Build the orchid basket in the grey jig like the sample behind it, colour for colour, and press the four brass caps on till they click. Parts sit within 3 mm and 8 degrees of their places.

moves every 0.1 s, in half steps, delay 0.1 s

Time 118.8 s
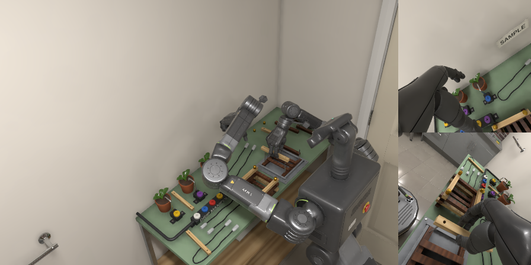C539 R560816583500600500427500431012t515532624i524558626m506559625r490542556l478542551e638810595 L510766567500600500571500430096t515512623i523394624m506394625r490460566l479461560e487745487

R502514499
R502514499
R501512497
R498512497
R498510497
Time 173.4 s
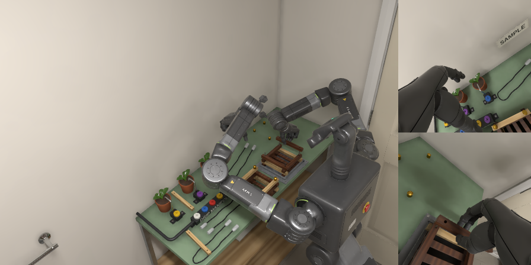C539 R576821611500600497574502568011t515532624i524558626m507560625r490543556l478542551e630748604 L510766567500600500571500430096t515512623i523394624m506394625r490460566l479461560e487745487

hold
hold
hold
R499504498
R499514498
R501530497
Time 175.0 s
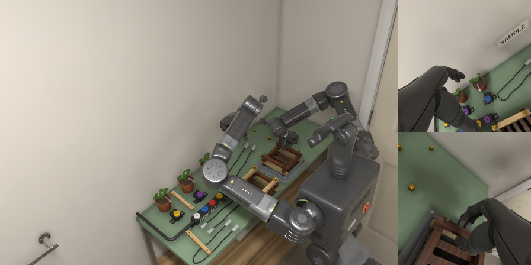C539 R576830611500600497574502568020t515529625i525564626m507564626r490542558l478541552e628753605 L510766567500600500571500430096t515512623i523394624m506394625r490460566l479461560e487745487

R501492497 L496504489500504500500t500495501i500509501m500506500
R501480497 L486516476501512497500t500489501i500514501m500511500
R500468496t500497500i500503500m500504500r500500502l500500502 L474530457500522496500t500489501i501514500m500512500
R498462497r500500502l500500502e504480495 L465544442500532496500t500487500i501511500m500512500
R496452500e503474494 L460552433500538496500t500488500i500512500m500512500
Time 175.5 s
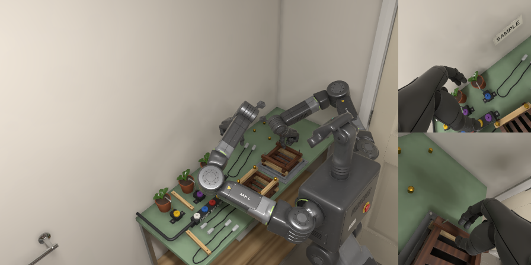C539 R576825611500600497574502568024t515527625i524566626m507567626r490541564l479539558e629750604 L506772561502600499561498421076t515499624i524411625m506407625r490460566l479461560e480751478

R491440508r500500502 L458554430501540493500t500488500i500513500m500512500
R478426522 L459554431501540493500t500487500i500512500m500512500
R462416542 L458556430499540494500t500489500i500512500m500512500
R451414555 L457556432500540496500t500490500i500505500m500512500
R447412560 L457556432499540494500t500491500i500505500m500505500
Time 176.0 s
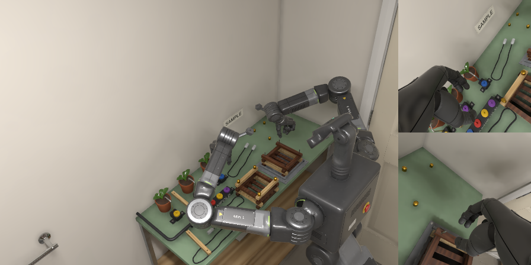C539 R569808618500600497574502568026t515527625i524567626m507568626r490541566l479539559e627743602 L496786544506600498530496405039t515481624i524429625m506427625r490460566l479461560e472766454

R447412557e451466482 L457556432501540493500t500497500i500502500m500505500
R449414556e449464478 L459554431501542493500t500497500
R458426547e450464476 L458556430500542496500t500498499i500502499m500503499l500500499
R471444535e459468477 L459554431500540496500t500492498i499505499m500505498r500500498l500500498
R484466521 L460556433500540496500t500499500i500501500m500501500r500500499l500500499
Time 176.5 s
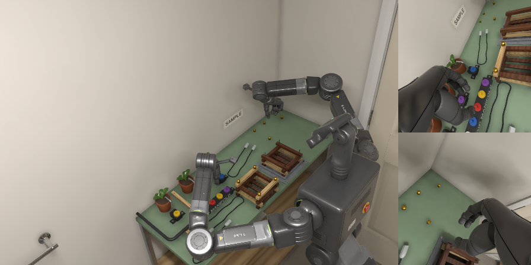C539 R557789631500600496574502568026t515527625i524567626m507568626r490541566l479539559e615735597 L485800527510599495496495400027t515474624i524433625m506433624r490460566l479461559e472777432

R494484510 L461554435499540494500t500496500i500501500m500502500r500500499l500500499e513516442
L460556433499542494500t500503501i500497501m500497501r500500501l500500501
L460556433500542496500
L460554433500540496500
L461554435500540496500
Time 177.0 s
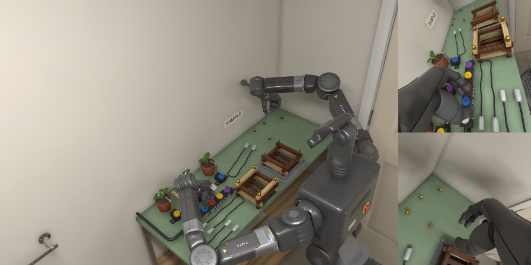C539 R556787632500600497574502568026t515527625i524567626m507568626r490541566l479539559e614734596 L475814511513599491462496408029t515475624i523432626m506431625r490460566l479461560e476781421

L461554435499540494500
L461556435499542494500
L460556433500542496500
L461554435500540496500
L466546444500534496500
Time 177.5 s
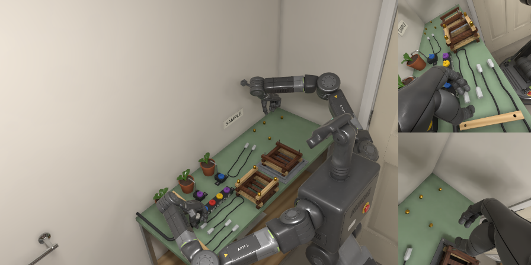C539 R556787632500600497574502568026t515527625i524567626m507568626r490541566l479539559e614734596 L464828494514598486433499426029t515475624i523431626m506431625r490460566l479461560e477785419

L475536456499528498500
L485522474500518500500
L496508489
L501500497
hold
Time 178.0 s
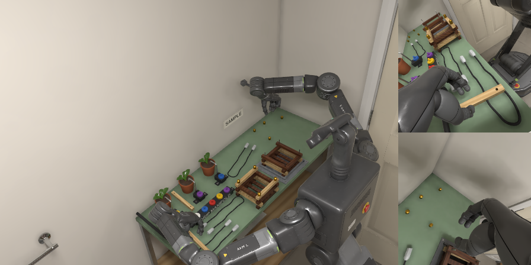C539 R556787632500600497574502568026t515527625i524567626m507568626r490541566l479539559e614734596 L460834488513598484423500436029t515475624i523431626m506431625r490460566l479461560e477787420

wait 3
R505500502 L504494500
hold
R505500502
hold
hold
L503510501499502498500
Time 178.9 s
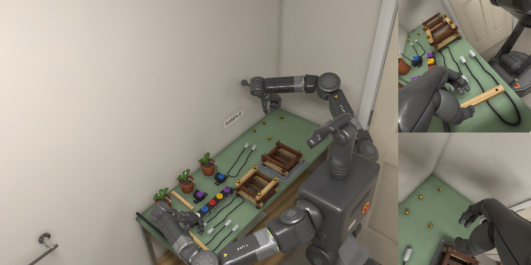C539 R557788633500600497574502568026t515527625i524567626m507568626r490541566l479539559e614734596 L460834488513598484424500436029t515475624i523431626m506431625r490460566l479461560e477787420

L505522502
L505532502
L503534501t500497500i500504500m500502500
L502530499t500495500i500506500m500505500e499504503
L503526498i500506500
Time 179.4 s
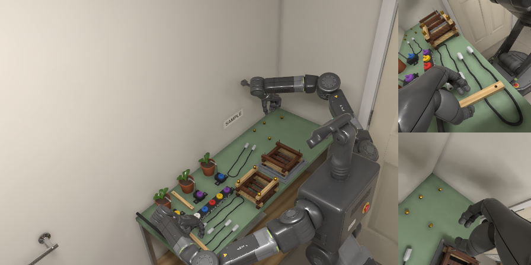C539 R557788633500600497574502568026t515527625i524567626m507568626r490541566l479539559e614734596 L461840488514598484423501436026t515474624i523433626m506432625r490460566l479461560e477789421

L502516499t500496500i500506500m500505500
L503508501t500496500i500506500m500505500
L503502501i500506499m500505500
Lt500501500i500503499m500505500
Li500501499m500505500
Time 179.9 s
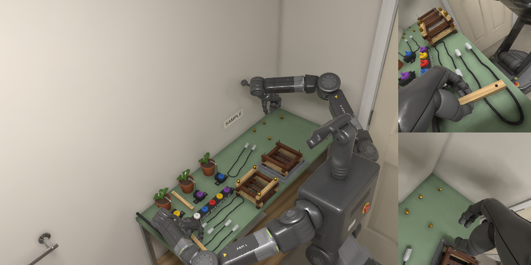C539 R557788633500600497574502568026t515527625i524567626m507568626r490541566l479539559e614734596 L461844488514598484423501436014t515470625i524442626m506440625r490460566l479461560e477789421

Lt500495499i500503499m500501499
Lt501487497i499505499m500502498r500499498l500500498
Lt501482495i499508498m500504498r500500497l501500497
L502496499t501486496i499507498
L502490499t501488497m500505498r500500497l501499497
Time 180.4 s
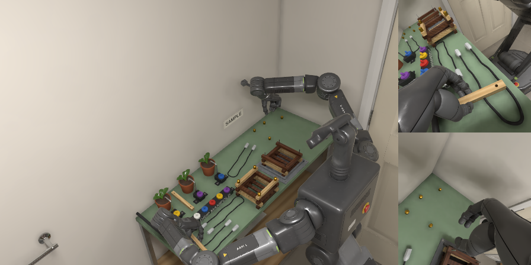C539 R557788633500600497574502568026t515527625i524567626m507568626r490541566l479539559e614735596 L461844488514598484423500436012t515468624i524442626m506441625r490460564l479461557e477789421

L502482499t501489497r500500497
L503470501t501490497m500504498r500500497l500500498
L503460501i498506498r500500497l500500498
L503462501t501490497l500500498
L503476501r500499497l500499498
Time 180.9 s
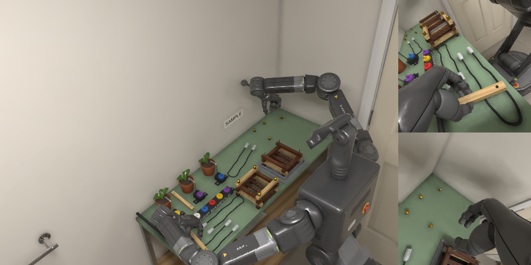C539 R557788633500600497574502568026t515527625i524567626m507568626r490541566l479539559e614734596 L461837488514598484423500436012t515468624i523442626m506441625r491460559l479460554e477787421

L503492501498500501500t501491498i499506498l500499498
Lm500503499
Lr499499499l500499499
L502494499l500499499
L504476500t502491497r499499499
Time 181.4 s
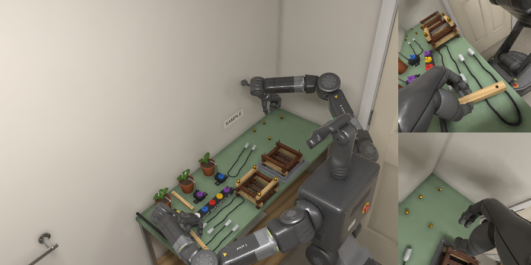C539 R556788633500600497574502568026t515527625i524567626m507568626r490541566l479539559e614735596 L461837488514598483423500436012t515468625i524442626m507441625r490459557l478459551e477787421

L506454503
L517432518500492500500
L529424534500486500500
L547436559500476500500
L564458576500468500500e496490509
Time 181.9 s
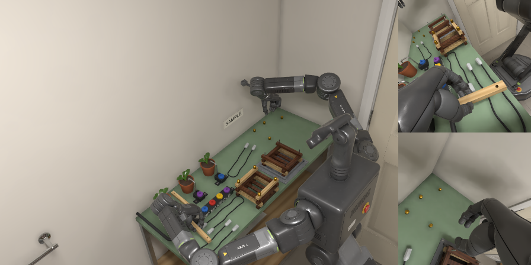C539 R557788633500600497574502568026t515527625i524567626m507568626r490541566l479539559e614734596 L464824493514598484427500431012t515468624i524442626m507441625r490458556l478458551e476784421

L572476586500464500500e495492512
L573484589502462499500e495500516
L573488589502462499500
L575488588500462500500
L575488588500462500500
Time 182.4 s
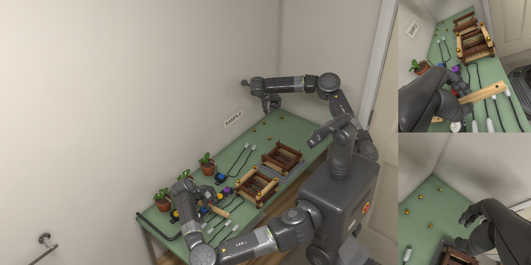C539 R557788633500600497574502568026t515527625i524567626m507568626r490541566l479539559e614734596 L483818516519598489454499411012t515468624i524442626m507441625r490458556l478458551e474784427

L575488588502462499500
L573488589503462501500
L573488588501462502500e492496567
L575488588500460500500e493494573
L573488588502460499500e497492584
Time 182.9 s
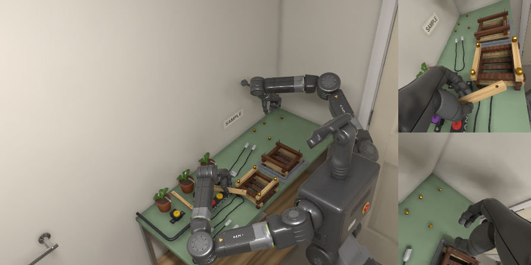C539 R557788633500600497574502568026t515527625i524567626m507568626r490541566l479539559e614734596 L499816537520598495482499402012t515468624i524442626m507441625r490458556l478458551e473785438

L573488588502462499500
R502498499 L573488588500462500500
L574488587500462500500
L574488587500462500500
L574488587502462499500
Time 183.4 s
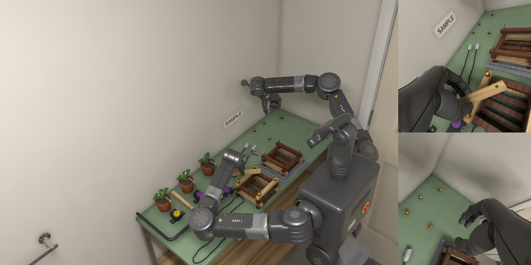C539 R557788633500600497574502568026t515527625i524567626m507568626r490541566l479539559e614734596 L517814559521598502514499401012t515468624i524442626m507441625r490458556l478458551e474783462

L573488585503462501500
L572488586501460502500
L572488586500462500500e564478613
L574488587500462500500
L573486585502462499500
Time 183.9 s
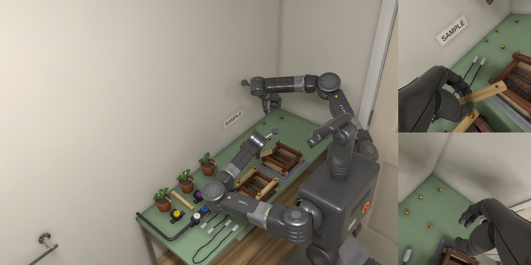C539 R557788633500600497574502568026t515527625i524567626m507568626r490541566l479539559e614734596 L535812582519598509545499411012t515468624i524442626m507441625r490458556l478458551e486781491

L573488585502462499500e595466598
L572490583501462502500e600440588
L567500577501466502500e602440575
L555514565501470502500e598472560
L534528540502482499500e567502538
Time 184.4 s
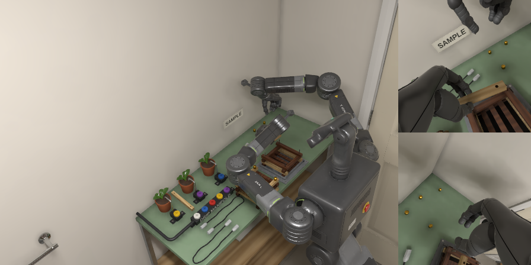C539 R557788633500600497574502568026t515527625i524567626m507568626r490541566l479539559e614734596 L554811604515598514572499430012t515468624i524442626m507441625r490458556l478458551e515769517

L513534515502492499500t502492498r500499499
L500522500
L497508495
hold
hold
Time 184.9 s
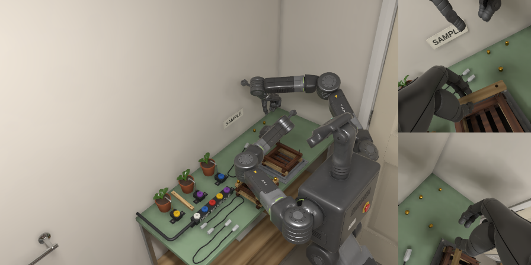C539 R557788633500600497574502568026t515527625i524567626m507568626r490541566l479539559e614734596 L555816607515598516574499433012t516469624i524442626m507441625r490457556l478458551e518771519

hold
hold
hold
L497496495
L496496493
hold
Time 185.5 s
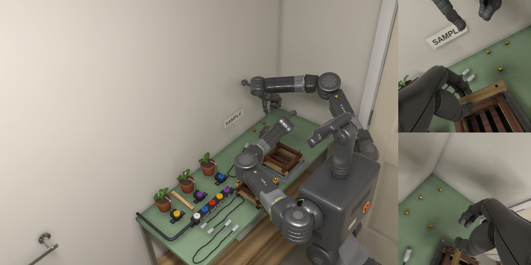C539 R557788633500600497574502568026t515527625i524567626m507568626r490541566l479539559e614734596 L555816607515598515574499433012t516469624i524442626m507441625r490457556l478458551e518771519

hold
L501498497
hold
L502500496501500502500
L504506495505500502500
L504510495506498503500
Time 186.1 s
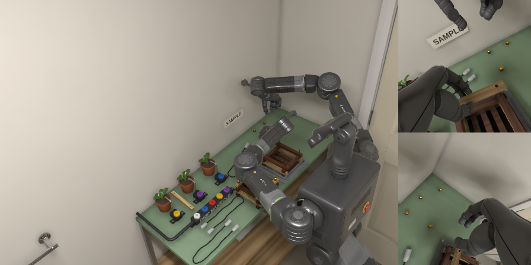C539 R557788633500600497574502568026t515527625i524567626m507568626r490541566l479539559e614734596 L555817606514598516574500433012t516469624i524442626m507441625r490457556l478458551e517772519

L502512495
L500512496
L500512496
L499512498
L501510497
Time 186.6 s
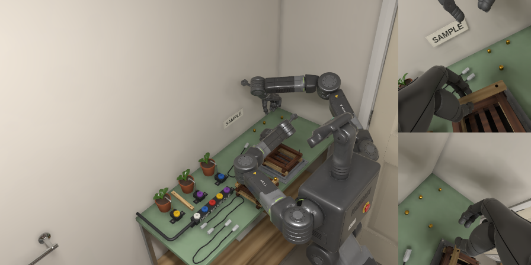C539 R557788633500600497574502568026t515527625i524567626m507568626r490541566l479539559e614734596 L556820606513597518575503434012t516469624i524442626m507441625r490457556l478458551e517774519

L501508497
hold
hold
hold
L501508497
L500518496t501494499i499505499m499502499
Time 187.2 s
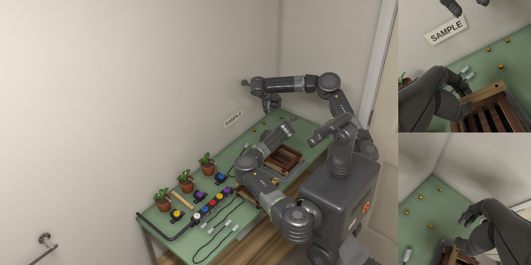C539 R557788633500600497574502568026t515527625i524567626m507568626r490541566l479539559e614734596 L556822606513597518575503434012t516469624i524442626m507441625r490457556l478458551e517775519

L500522496t500498500i500502500m500501500
L498514497t500501500i500499500m500499500
L499508498i500498500
Lt500501500i500498500m500498500
L501500497t500502500i500497500m500497500
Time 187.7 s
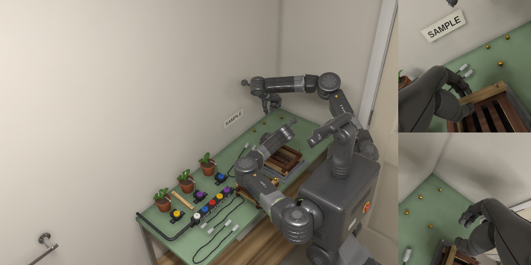C539 R557788633500600497574502568026t515527625i524567626m507568626r490541566l479539559e614734596 L555826606513597518575503434015t515470625i524441626m506440625r490457556l478458551e517777518

hold
Lt500501500i500496500m500497500r500501502l500501502
Lt500499500r500501503l500501503
Lm500499500r500502507l501502506
L501492497r500500505l500501504
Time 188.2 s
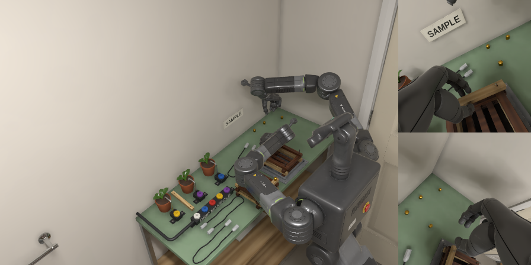C539 R557788633500600497574502568026t515527625i524567626m507568626r490541566l479539559e614734596 L556827606513597518575503434021t515471625i524436626m507436625r490458558l478459553e518778519

L501480497i500500499r500500503l500500503
L500470496t500504500i500496499m500495500r500500502l500500502
L500464496r500500502
L498456497i500496500r500500502e497472499
L495442496r500500502l501500501
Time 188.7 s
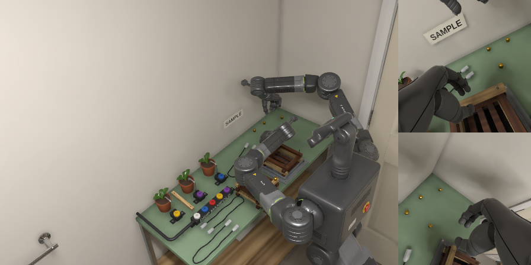C539 R557788633500600497574502568026t515527625i524567626m507568626r490541566l479539559e614734596 L556822606513597518575503434026t515474625i524433625m507432625r490459563l478460558e517775519

L475442484500492500500
L443460464500478500500
L413480448500466500500r500501501l500501501
L400492441500462500500e444496465
L398500441499462498500e444496463
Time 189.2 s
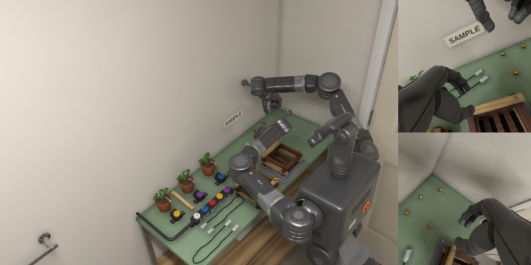C539 R557788633500600497574502568026t515527625i524567626m507568626r490541566l479539559e614734596 L543812599510597521584503446029t515475625i524431625m507431625r490460566l478461559e508770513

L399500440499462498500e444498458
L402500440499462498500e449502458
L403500442500462500500e453504458
L400500441500462500500e455504457
L399500442499462498500e460504458
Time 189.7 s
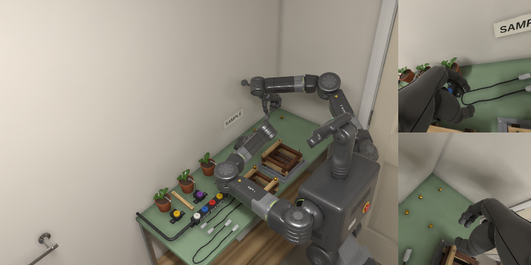C539 R557788633500600497574502568026t515527625i524567626m507568626r490541566l479539559e614734596 L521812587505597523596502473029t515475625i524431625m507431625r490460566l478461560e497770504

L399500442497462499500e461504455
L400500441497462499500e464498456
L402504440498460501500e465484455
L400500441500460500500e468482456
L399498442500462500500e472488458
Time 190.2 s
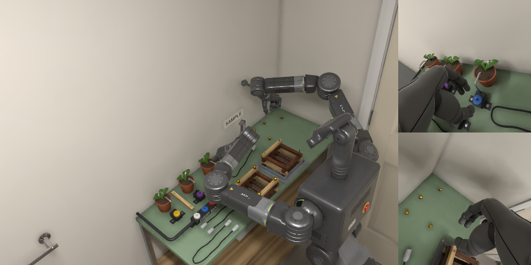C539 R557788633500600497574502568026t515527625i524567626m507568626r490541566l479539559e614735596 L495813573498598522600501506029t515475625i524431625m507431625r490460566l478461560e487769493

L398500441499462498500e474500457
L400500441499462498500e478490462
L400500441500462500500e481480462
L399500442500462500500e484482468
L401502443500462500500
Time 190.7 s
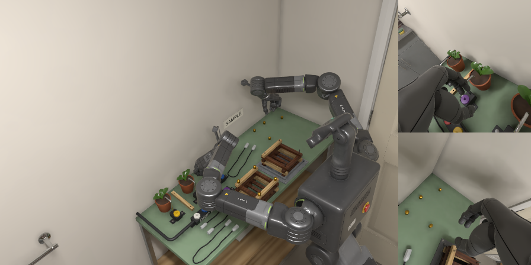C539 R557788633500600497574502568026t515527625i524567626m507568626r490541566l479539559e614734596 L470813559492598520592500538029t515475625i524431625m507431625r490460566l478461560e480766482

L405514446500462500500
L411536449500466500500
L428558458500472500500
L452578472500482500500
L475580484500490500500e502536503
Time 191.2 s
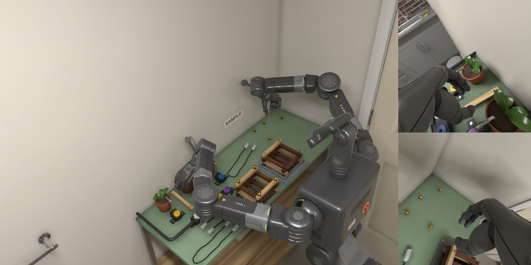C539 R557788633500600497574502568026t515527625i524567626m507568626r490541566l479539559e614734596 L447820547487598517577499564029t515475625i524431625m507431625r490460566l478461560e477770476

L492564493
L501538497
L503516498
hold
hold
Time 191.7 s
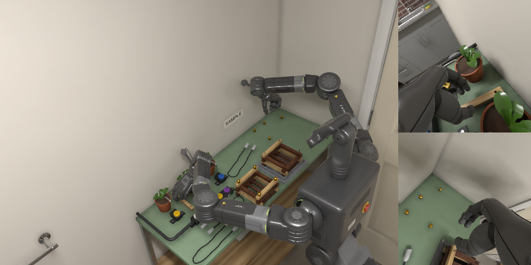C539 R557788633500600497574502568026t515527625i524567626m507568626r490541566l479539559e614734596 L444834545486598516574499567029t515475625i524431625m507431625r490460566l478461560e478776476

hold
hold
L502498499
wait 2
L509508500498498501500
L513518499
L511528499
L503532498t500497500i500502500m500503500
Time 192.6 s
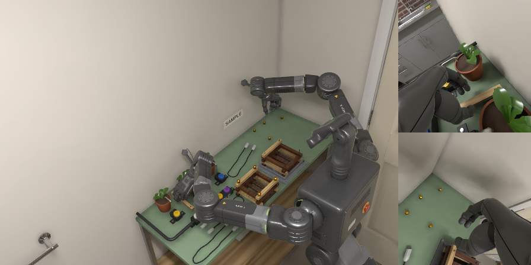C539 R557788633500600497574502568026t515527625i524567626m507568626r490541566l479539559e614734596 L445836545486598515574500568029t515475625i524431625m507431625r490460566l478461560e478777477

L501532497t500494500i500504500m500505500
L501526497i500504500m500505500
L501518497t500495500i500504500m500506500
L501510497t500495500i500504500m500506500
Lt500495500i500504500m500506500
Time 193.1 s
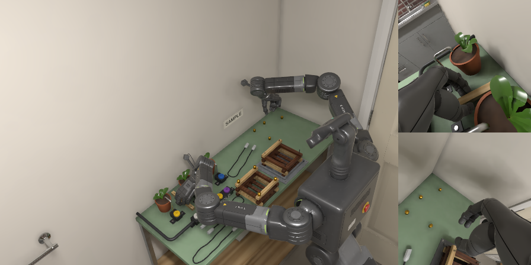C539 R557788633500600497574502568026t515527625i524567626m507568626r490541566l479539559e614734596 L445843545486598515574500568018t515469625i524436625m507436626r490460566l478461560e479781478

Lt499500500i500505500m500501500
Lt500498499i500501500m500502499
Lt500491497i499502499m499504498r500500499l501500499
Lt501484495i499504498m499507497r500500497l501500497
L502498499t501483495i499506498m499508497
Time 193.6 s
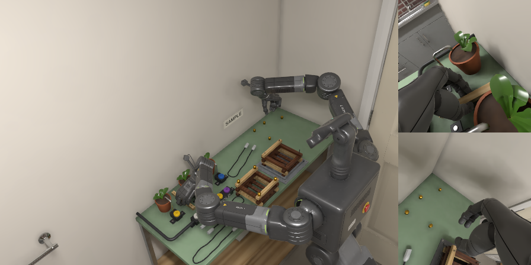C539 R557788633500600497574502568026t515527625i524567626m507568626r490541566l479539559e614734596 L445844545486598515574500568013t515467625i524439625m507440625r490460566l478461559e479781478

L502496499t501486496m500507497r500500497l501500497
L502486499t501488497i499505499m500506498r500500497l501499497
L502468499t501490497
L499440498r500500497l500500498e495466498
L499414498r500499497l500500498e494454497
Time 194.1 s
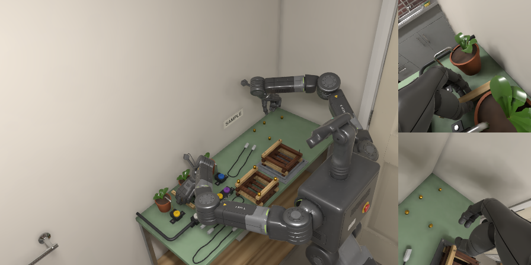C539 R557788633500600497574502568026t515527625i524567626m507568626r490541566l479539559e614734596 L445840545486598515574500568012t515466624i523439626m506440626r490460561l479460554e478778477

L501396497t501491497i500504498l500500498e494446494
L506386499r500499498l500499498e498442497
L518384504500506500500m500505498r500499498
L538390511500514500500e503438501
L565414518500522500500t500491497r499499499l500499499e507428505
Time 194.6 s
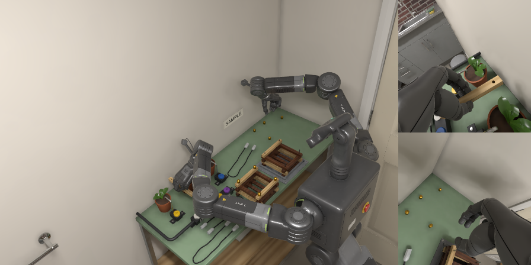C539 R557788633500600497574502568026t515527625i524567626m507568626r490541566l479539559e614734596 L446817545486598516574500567012t516466624i524439625m507440626r490459557l479460552e477767476

L590444525498530501500r499499499e514430508
L609474530500536500500l500499499e516440512
L614496532500538500500t500491498r500499499e515466519
L614506532499538498500e515482522
L615504534499540498500
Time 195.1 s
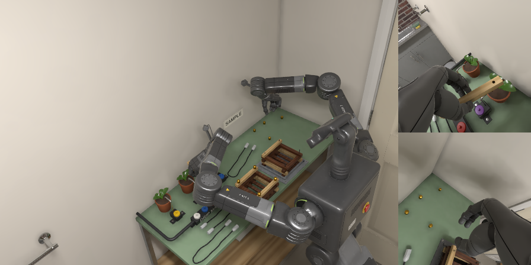C539 R557788633500600497574502568026t515527625i524567626m507568626r490541566l479539559e614735596 L468805552490598518589501546012t515466624i524439625m507440626r490458556l478458551e480753478

L614506532499540498500
L615506534500540500500
L614506532500538500500e527496544
L615506534500538500500
L613506533500538500500
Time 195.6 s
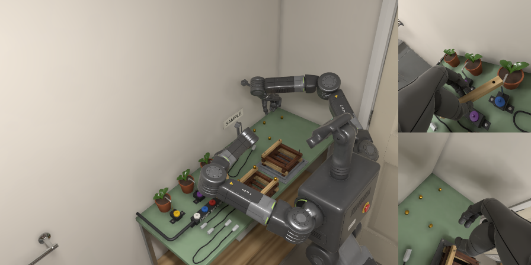C539 R557788633500600497574502568026t515527625i524567626m507568626r490541566l479539559e614734596 L497807561496598520599501513012t515466625i524439625m507440626r490457556l478458550e485751487

L613506533501540497500
L614506532501540497500e539498549
L614504532502540499500
L615506534500540500500
L614508532500540500500
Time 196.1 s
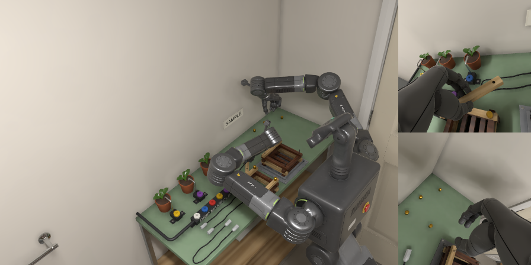C539 R557788633500600497574502568026t515527625i524567626m507568626r490541566l479539559e614734596 L528809570504598520597501477012t515466625i524439625m507440626r490457556l478458550e497751502

L614506535500538500500
L613504533502538499500e550526548
L613504533502538499500e552544547
L612506531502538499500
L610504532502538499500
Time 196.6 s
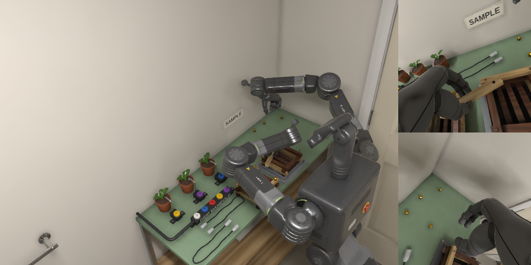C539 R557788633500600497574502568026t515527625i524567626m507568626r490541566l479539559e614734596 L557811579510598517584501446012t515466625i524439625m507440626r490457556l478458550e510758514

L606506530500536500500
L582512523500528500500
L548522512502518499500
L515524503e506530506
L501514497e502520503
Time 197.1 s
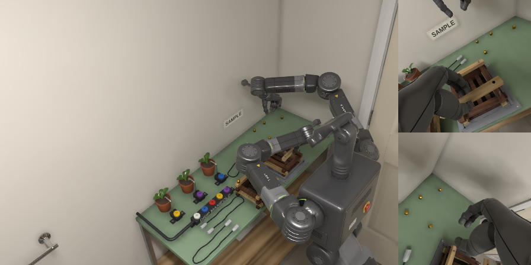C539 R557788633500600497574502568026t515527625i524567626m507568626r490541566l479539559e614734596 L577815585514598514569501428012t515466625i524439625m507440626r490457556l478458550e519762519

Le501510502
hold
hold
L502502496497502502500
L504506495495504503500
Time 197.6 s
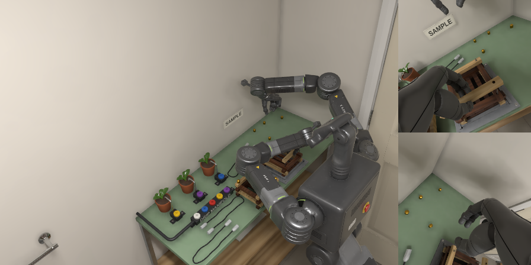C539 R557788633500600497574502568026t515527625i524567626m507568626r490541566l479539559e614734596 L577816585514598515569501428012t515466625i524439625m507440626r490457556l478458550e519764519

L502510496495504503500
L502512495e504518502
L500512496e501530502
L500512496e501532502
L499512498t501491497i499503499
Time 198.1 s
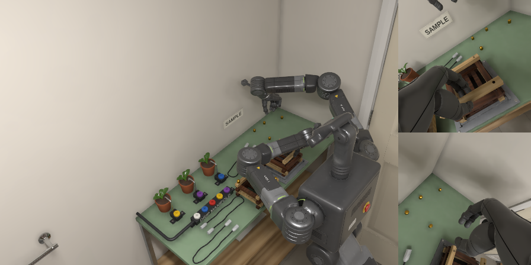C539 R557788633500600497574502568026t515527625i524567626m507568626r490541566l479539559e614734596 L578820585513599511568500426012t515466625i524439625m507440626r490457556l478458550e520768520

L501510497
hold
hold
hold
hold
